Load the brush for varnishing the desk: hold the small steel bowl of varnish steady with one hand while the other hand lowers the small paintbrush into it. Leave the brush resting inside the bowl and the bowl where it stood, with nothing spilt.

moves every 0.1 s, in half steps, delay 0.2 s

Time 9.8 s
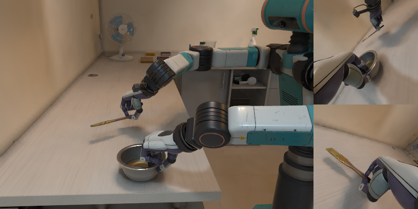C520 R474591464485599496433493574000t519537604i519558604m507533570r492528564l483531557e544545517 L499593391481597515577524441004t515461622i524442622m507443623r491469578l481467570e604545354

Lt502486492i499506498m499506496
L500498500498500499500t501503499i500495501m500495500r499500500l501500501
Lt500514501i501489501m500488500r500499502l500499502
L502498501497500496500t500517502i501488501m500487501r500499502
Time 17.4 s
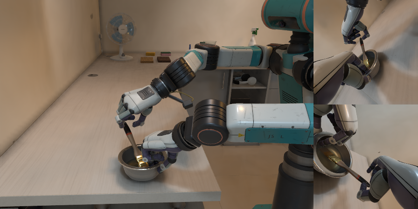C520 R477578420454587518431478431018t517522605i517574605m507536586r491532577l482532570e548542505 L499593391484598512577521440002t516462622i521446621m507445623r492472565l483469557e604544354

R487442525 Lt499510500i501488502m500489500r499499505l499499504
R485446528 Lt499513500i502484502m500487500l500500506
R484454532t500499502 Lt500512500i502484501m500488500r499497507l500500510
R484462530 L503492499t500507500r500498507l500500506
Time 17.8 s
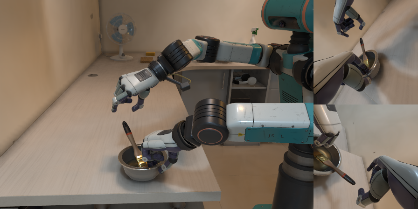C520 R475566425454587518431477431035t515511612i515585614m506536587r491532578l482532570e547535508 L499593391483598512577521440016t515468622i521437622m507437623r492471567l482468559e604544354

R485468528 L506476496r500499507
R491476522 L511458492i501498500l500499502
R494484517 L517444489t500504501i501496501m500496500l500499505
R495490511 L526434480t500507501i501493501m500492500r500499501
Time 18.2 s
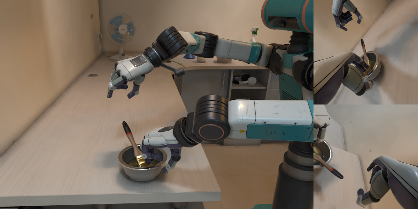C520 R471559431454587518431477431035t515510613i515585614m506536587r491532578l482532570e546531512 L500590390484598512578521440036t515477621i523425623m507428623r491469576l482468566e604544354

L540430471t500510500i500490500m500490500e538484488
L547438466t500510500i500491500m500490500
L547450466i500495500
L540468471i500499500
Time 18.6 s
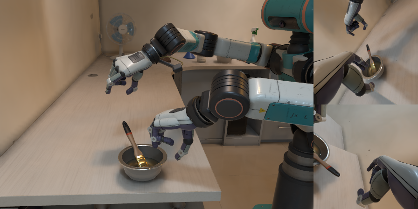C520 R470557433454587518431478431035t515510613i515585614m506536587r491532578l482532570e546530514 L507575385483598512578521440053t515485622i524416623m507419623r491468578l482468570e611541352

L530480477i500502500
L518488487
L509496496
L503498499i500501500
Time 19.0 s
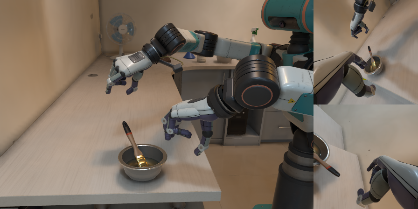C520 R470557433454587518431477431035t515510613i515585614m506536587r491532578l482532570e546531514 L515569379483598512578521440061t515490622i524414623m507415623r491468578l482468570e619541350

R502498501
R502498501
hold
hold
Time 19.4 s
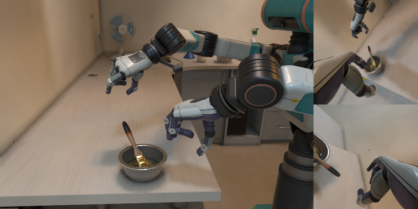C520 R470557433454587518431477431035t515510613i515585614m506536587r491532578l482532570e546531514 L515569378483598512577521440061t515490622i524415623m507415623r491468578l482468570e620542350

hold
hold
hold
hold
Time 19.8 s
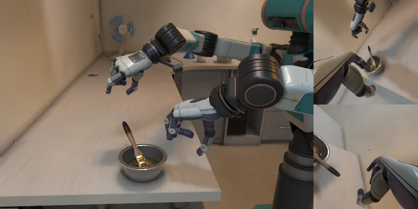C520 R470557433454587518431477431035t515510613i515585614m506536587r491532578l482532570e546530514 L515569378484598512578521440061t515490622i524415623m507415623r491468578l482468570e619542350

hold
hold
hold
hold
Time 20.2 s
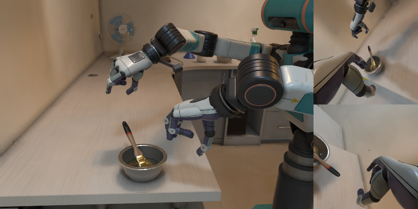C520 R470557433454587518431477431035t515510613i515585614m506536587r491532578l482532570e546530514 L515569378484598512578521440061t515490622i524415623m507415623r491468578l482468570e619542350

hold
hold
hold
hold
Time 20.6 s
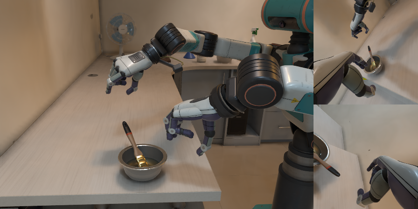C520 R470557433454587518431477431035t515510613i515585614m506536587r491532578l482532570e546530514 L515569378484598512578521440061t515490622i524415623m507415623r491468578l482468570e619542350

done
